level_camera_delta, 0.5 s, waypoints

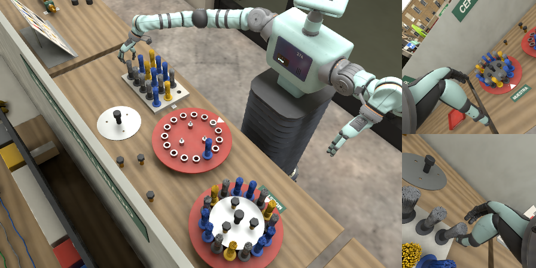R -318 1148 1308, 0 100 0, -87 0 -49, 36, tips 13 15 105, 20 63 105, 5 63 105. L 472 831 592, 0 100 0, 78 0 63, 81, tips 13 10 103, 18 -89 104, 3 -90 105. Base. Camera 1291, 4 80 59, 100 -4 0

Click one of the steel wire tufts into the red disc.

R500567501500497500480t500508500i500492500m500492500 L500500500500500500500 B500500500
